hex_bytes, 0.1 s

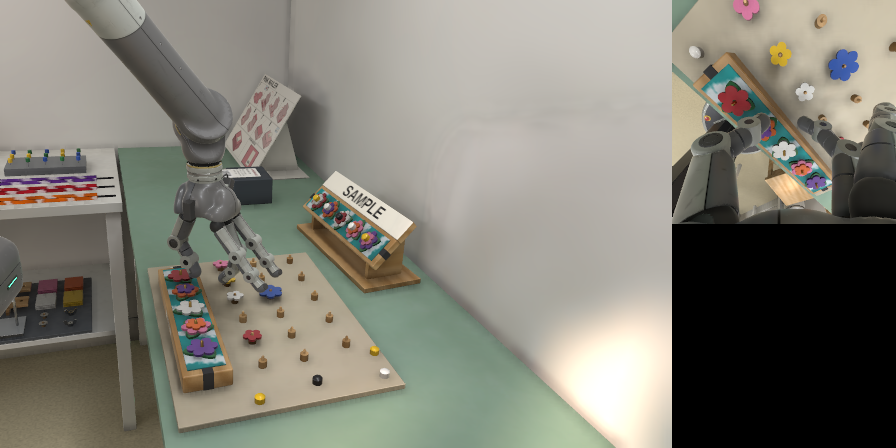R -198 500 967, 3 100 -1, 95 -3 -31, 36, tips 0 -31 176, 30 117 163, 0 29 178, -30 116 164. Base. Camera 585, 3 38 93, 100 -7 0

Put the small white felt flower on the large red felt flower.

86A86C8408007FD841C208008008008008287D18008008008008137FB800800800
